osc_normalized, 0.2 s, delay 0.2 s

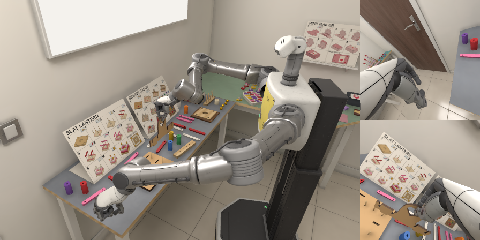R 639 -3 1056, 8 -4 -100, 92 -39 9, 0, tips 17 42 134, 18 57 135, 7 49 68, -11 39 68. L 702 549 972, 1 0 -100, -90 -43 0, 6, tips 17 -34 123, 18 -67 124, 7 -47 80, -11 -43 71. Base. Camera 383 1064 1720, 12 -84 -52, -99 -16 2

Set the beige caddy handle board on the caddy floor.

[0.067, 0.255, -0.129, 0.000, 0.000, 0.000, 1.00, 0.000, 0.000, 0.000, 0.000, 0.000, 0.000, 0.000, 0.000, 0.000, 0.000, 0.000, 0.000, 0.001, 0.002, -0.001, 0.000, 0.000, 0.000, 0.88, 0.000, 0.000, 0.000, 0.000, 0.000, 0.000, 0.000, 0.000, 0.000, 0.000, 0.000, 0.000, 0.000, 0.000, 0.000]
